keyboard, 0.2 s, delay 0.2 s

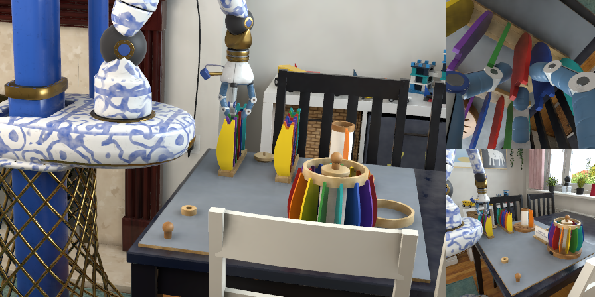R 52 492 1909, 0 100 0, 20 0 98, 21, tips 0 -19 146, 16 9 147, -16 10 146. Base. Camera 640, 1 29 96, 100 -4 0

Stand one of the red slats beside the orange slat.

> x10 thumb 0 3 0 index -1 -1 0 middle 1 0 0
